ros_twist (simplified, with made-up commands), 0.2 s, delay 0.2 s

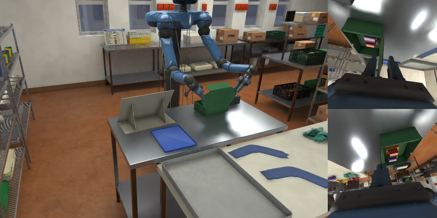R 621 -167 192, -2 67 -75, -100 1 4, 2. L 630 185 196, -3 -67 -74, 100 -4 0, 32. Base. Camera 2038 -1325 927, -79 45 -42, 49 87 2

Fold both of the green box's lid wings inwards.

right_twist: {linear: {x: -0.005, y: -0.003, z: 0.002}, angular: {x: 0.00, y: -0.02, z: -0.04}}
right_gripper: {position: 0.000}
left_twist: {linear: {x: -0.001, y: -0.004, z: 0.000}, angular: {x: 0.00, y: 0.02, z: 0.00}}
left_gripper: {position: 0.032}
cmd_vel: {linear: {x: 0.000, y: 0.000}, angular: {z: 0.00}}
